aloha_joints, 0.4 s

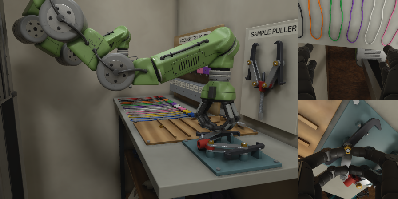R joints 8 19 13 78 116 148 167, 537 -276 42, -6 -4 -100, 54 -84 0, 8, tips 18 -12 130, 18 12 131, -18 7 129, -18 -8 129. L joints 27 -32 79 69 65 -154 129, 393 355 119, 0 0 -100, 0 -100 0, 126, tips 18 74 147, 18 -74 147, -18 -74 147, -18 74 147. Torso joints 788. Base. Camera 153 -828 259, 30 94 -18, 95 -31 -1
[0.468, -0.561, 1.371, 1.200, 1.143, -2.693, 2.246, 1.00, 0.018, 0.074, 0.147, 0.018, -0.074, 0.147, -0.018, -0.074, 0.147, -0.018, 0.074, 0.147, 0.143, 0.339, 0.218, 1.363, 2.032, 2.589, 2.918, 0.06, 0.018, -0.012, 0.130, 0.018, 0.012, 0.131, -0.018, 0.007, 0.129, -0.018, -0.008, 0.129, 0.788, 0.000, 0.000, 0.000]

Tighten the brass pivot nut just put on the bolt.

[0.468, -0.560, 1.372, 1.200, 1.143, -2.694, 2.246, 1.00, 0.018, 0.074, 0.147, 0.018, -0.074, 0.147, -0.018, -0.074, 0.147, -0.018, 0.074, 0.147, 0.144, 0.318, 0.258, 1.334, 2.082, 2.502, 2.473, 0.10, 0.018, -0.014, 0.130, 0.018, 0.015, 0.130, -0.018, 0.010, 0.128, -0.018, -0.009, 0.129, 0.788, 0.000, 0.000, 0.000]
